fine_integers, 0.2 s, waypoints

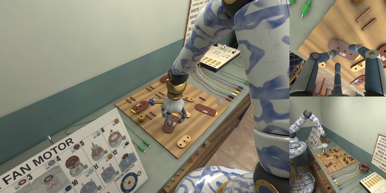R 389 -240 60, 1 0 -100, 10 -100 0, 46, tips 0 -11 145, 36 20 146, -36 20 147. Base. Camera 201 230 632, 43 -62 -65, -82 -58 0
38880,-24032,5954,-31338,-1544,-113,4607,0,-1083,14515,3557,2025,14649,-3591,2048,14682,0,0,0

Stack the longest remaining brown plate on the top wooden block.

39029,-24528,3449,-31338,-1515,-107,4048,0,238,14016,3548,2030,14650,-3539,2024,14703,-3,-5,-2
